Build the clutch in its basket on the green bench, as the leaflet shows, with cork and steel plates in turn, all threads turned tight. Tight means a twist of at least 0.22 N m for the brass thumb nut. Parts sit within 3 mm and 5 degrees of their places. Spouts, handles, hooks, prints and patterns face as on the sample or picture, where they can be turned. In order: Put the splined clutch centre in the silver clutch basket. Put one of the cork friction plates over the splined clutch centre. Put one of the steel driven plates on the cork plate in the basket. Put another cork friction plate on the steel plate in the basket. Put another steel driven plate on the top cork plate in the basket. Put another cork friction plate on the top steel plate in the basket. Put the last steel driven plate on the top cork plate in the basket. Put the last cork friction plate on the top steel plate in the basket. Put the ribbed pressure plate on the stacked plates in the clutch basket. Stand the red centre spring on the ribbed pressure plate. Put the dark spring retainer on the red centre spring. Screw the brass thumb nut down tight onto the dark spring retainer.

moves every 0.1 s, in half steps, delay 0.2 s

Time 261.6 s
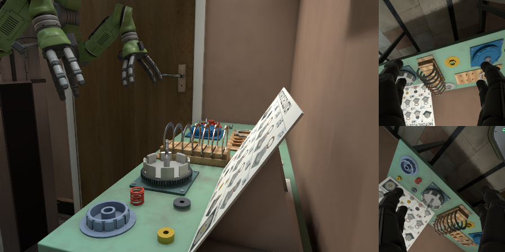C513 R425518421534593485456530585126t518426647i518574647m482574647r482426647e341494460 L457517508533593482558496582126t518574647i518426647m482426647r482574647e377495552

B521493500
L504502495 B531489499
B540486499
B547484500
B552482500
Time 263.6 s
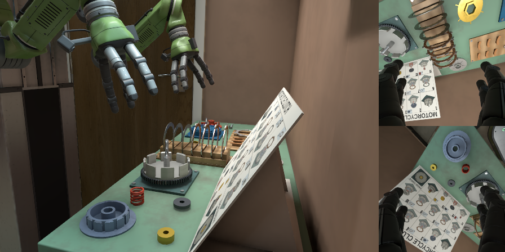C513 R472517378534593484457530585126t518426647i518574647m482574647r482426647e389494417 L504517465533593481558496581126t518574647i518426647m482426647r482574647e425495509

hold
hold
hold
R497500502 L497502502
R498514501e500514500 L498514501e500514500
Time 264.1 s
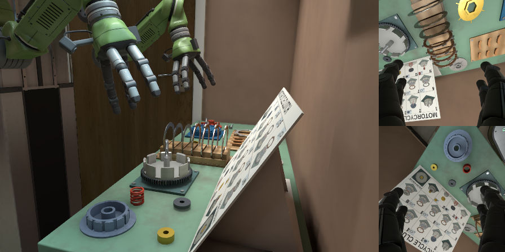C513 R473518378534593485457530585126t518426647i518574647m482574647r482426647e389494416 L505517464533593481558496581126t518574647i518426647m482426647r482574647e425495509

R500530500e500532500 L500528500e502530499
R500538500e502540499 L500538500e502540499
R500534500e502538499 L500534500e502538499
R498522501e500524500 L498522501e502526499
hold
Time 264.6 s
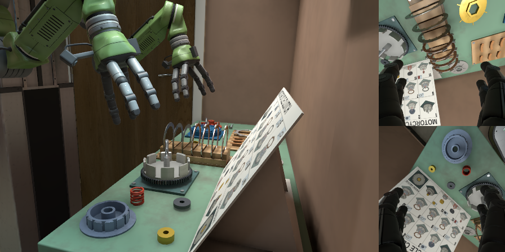C513 R473525378534593485457530585126t518426647i518574647m482574647r482426647e389502416 L505525464533593481558496581126t518574647i518426647m482426647r482574647e425502509

hold
hold
hold
hold
R491508494501502502500t500505500i500495500m500495500r500505500 L497500499501504502500t500495500i500505500m500505500r500495500
R481520486503502505500t500510500i500490500m500490500r500510500 L496498501499508503500t500489500i500511500m500511500r500489500
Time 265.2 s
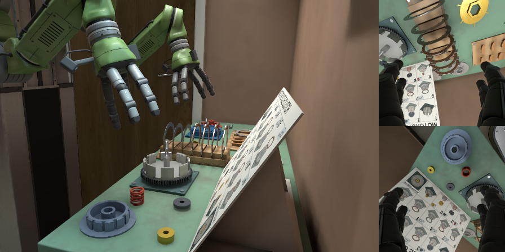C513 R473526378534593485457530585126t518426647i518574647m482574647r482426647e389503416 L505526464533593481558496581126t518574647i518426647m482426647r482574647e425504509

R469538476505504511500t500512500i500489500m500489500r500511500 L493498500499514506500t500488500i500512500m500512500r500488500
R458554468507508514500t500510500i500489500m500489500r500511500 L488498501501522509500t500490500i500511500m500511500r500489500
R458570468511510519500t500507500i500489500m500489500r500511500 L486498500504530512500t500493500i500511500m500511500r500489500
R463580472512512521500t500505500i500489500m500489500r500511500 L484498499504532512500t500495500i500511500m500511500r500489500
R478582481511512524500t500505500i500491500m500491500r500509500 L484498499502534513500t500495500i500511500m500511500r500489500
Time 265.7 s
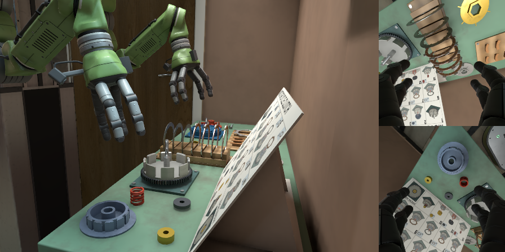C513 R466536372525596488458522588105t518440647i518560647m482560647r482440647e389503417 L503525464525594478569499573104t518560647i518440647m482440647r482560647e427502508

R491580494511512524500t500506500i500496500m500496500r500504500 L483500500503534515500t500494500i500511500m500511500r500489500
R499572498509510520500t500507500i500497500m500497500r500503500 L484498499503534515500t500493500i500504500m500504500r500496500
R500560500509508516500i500486500m500486500r500514500e515506490 L486498500502534513500t500492500i500504500m500504500r500496500e515472494
R498540501505506511500t500498500i500499500m500499500r500501500e518504488 L486498500502530511500t500491500i500503500m500503500r500497500
R498522501503504505500t500501500 L486498500502526511500t500499500i500507500m500507500r500493500
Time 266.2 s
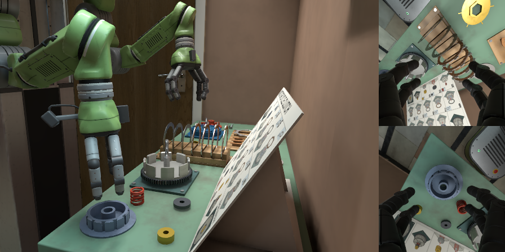C513 R461556369506600497464505593087t518448647i518551647m482551647r482449647e395505413 L499525464507597476586506550082t518552647i518454647m482454647r482546647e431499506

R498510501501502502500 L488498501501518509500t500487499i500526496m500526496r500474496
L493500500501510504500t500499500i500501500m500501500r500499500
Lt500498500i500499500m500499500r500501500
Li500487501m500487501r500513501
L498498501500500500500
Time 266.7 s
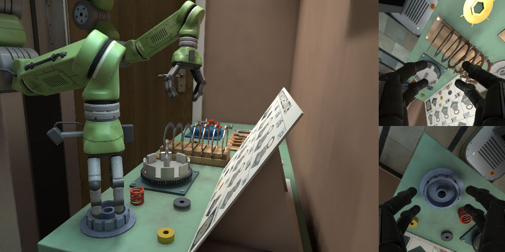C513 R461562369500600500467500595083t518450647i518549647m482549647r482451647e397506412 L496525463494597477594513531054t518540647i518470645m482470645r482530645e434494505

Li500496500m500496500
hold
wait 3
R497498502
hold
hold
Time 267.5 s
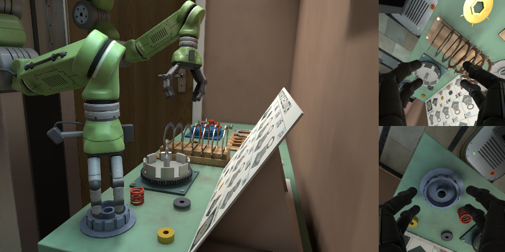C513 R461562369500600500467500595083t518450647i518549647m482549647r482451647e397506412 L496525463493597477594513531069t518543647i518457647m482457647r482543646e434494505

hold
R500508500
R503516501
R501526502 L498500501
R500532500
R500526500
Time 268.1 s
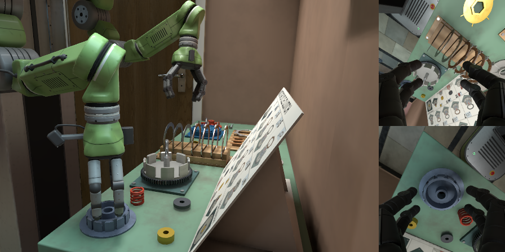C513 R461564369500600500467500595083t518450647i518549647m482549647r482451647e397506412 L496525463494597477594513531069t518543647i518457647m482457647r482543646e434494505

R500514500
R498506501
hold
hold
Rt500503500i500498500m500498500r500502500
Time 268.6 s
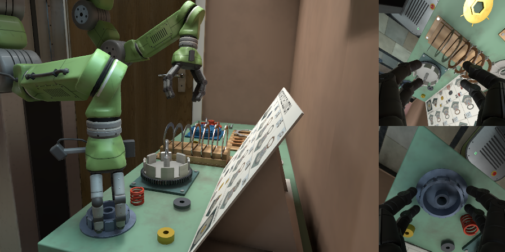C513 R462570369500600500467500595083t518450647i518549647m482549647r482451647e397507412 L496525463494597477594513531069t518543647i518457647m482457647r482543646e434494505

Rt500505500i500496500m500496500r500504500
hold
Ri500496500m500496500r500504500
Ri500496500m500496500r500504500
Rt500501500i500496500m500496500r500504500
Rt500502500i500496500m500496500r500504500
Rt500503500i500496500m500496500r500504500
Rt500504500i500501500m500501500r500499500
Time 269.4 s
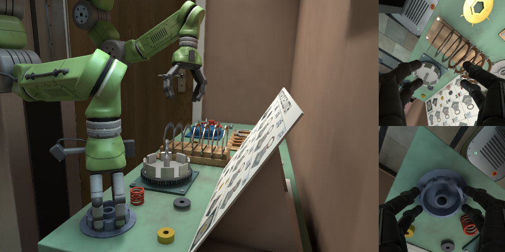C513 R462570369500600500467500595071t518456647i518543647m482543647r482457647e397507412 L496525463494597477594513531069t518543647i518457647m482457647r482543646e434494505

Rt500502499i500496499m500496499r500504499
Rt500508499i500487498m500487498r500513498
Rt500513498i500478497m500478497r500521497
Rt500514498i500478497m500478497r500521497
R498498501r500521497
Rm500480497
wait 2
R498492501 L499500503499504498500t500495500i500506500m500506500r500494500
R498482501 L502502503497508499500t500489500i500511500m500511500r500489500
R499468503500502500500 L508506504496514498500t500488500i500512500m500512500r500488500
R502456506500504500500 L512508506492520496500t500488500i500512500m500512500r500488500
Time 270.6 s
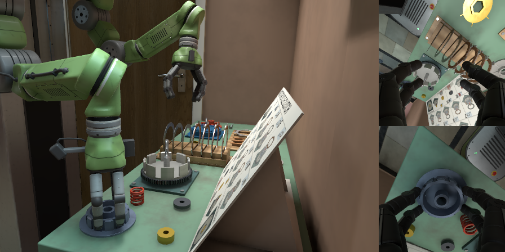C513 R462568369500600500467500595067t519458646i518541646m482541646r482458646e397507412 L496526463493597477595513528061t518538647i518462647m482462647r482539646e434494505

R507442517500504500500 L516512509491524494500t500487500i500512500m500512500r500488500
R513430530500506500500 L520514511491526494500t500487500i500512500m500512500r500488500
R520424547501508502500 L521516512491528494500t500487500i500512500m500512500r500488500
R528424558501508502500 L521516512489528495500t500494500i500507500m500507500r500490500
R533432569500508500500 L522516511489528495500t500496500i500505500m500505500r500495500
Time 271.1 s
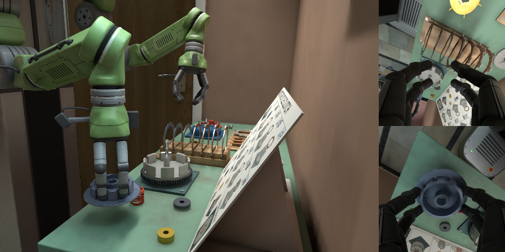C513 R464555373500600499472501596067t519458646i518541646m482541646r482458646e398505412 L501529465492596472599511508027t518520647i518477647m482477647r482523647e437497504

R539442578500510500500 L522516511491528494500t500498499i500502499m500502499
R538456580501510502500 L522518511491526494500t500493497i500508497m500508497r500494497
R538470580503508501500 L521518510492524496500t500499500i500502500m500502500r500498500
R538484580502508499500 L517518507494520495500t500497499i500504499m500504499r500495499
R537494579502510499500 L512520504495514496500t500495498i500508497m500508497r500491497
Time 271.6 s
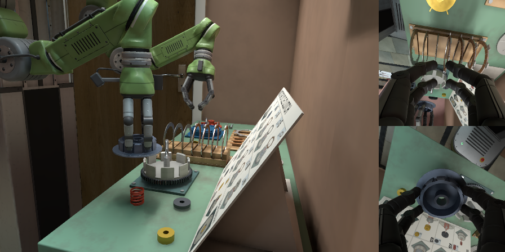C513 R474539393500600499480501598067t519458646i518541646m482541646r482458646e402501412 L507534468488593466598506481009t518512645i518486645m482486645r482514645e442500504

R535500575502510499500 L506524498t500502501i500499501m500499501r500501501
R530504569502508499500e527494511 L501526494499502498500
R526506555502506499500 L497522492t500505502
R518506541502504499500 L495518493
R510502525 L494514495
